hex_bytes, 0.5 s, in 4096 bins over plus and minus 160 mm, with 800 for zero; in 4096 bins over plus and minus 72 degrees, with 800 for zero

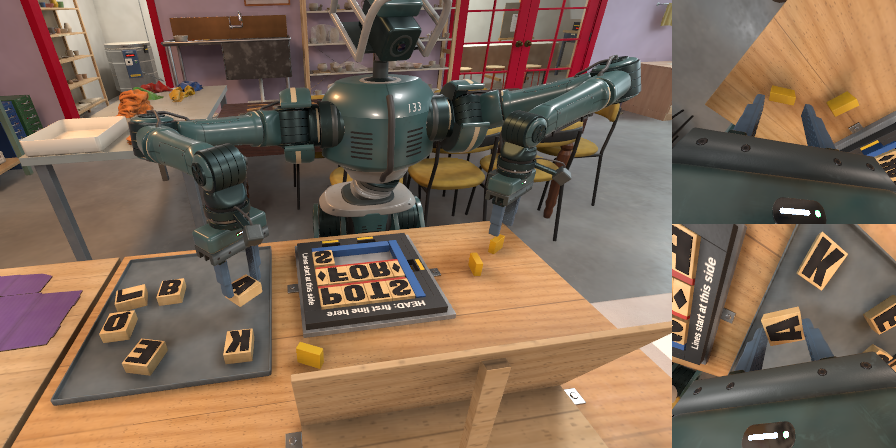R -174 405 512, 0 100 0, -63 0 -78, 49. L 350 413 701, 0 100 0, -74 0 -67, 52. Base. Camera 482, -1 50 87, 100 2 0

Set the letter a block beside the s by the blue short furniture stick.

8D444B77980F7FECF19E0800800800800800800877800800800
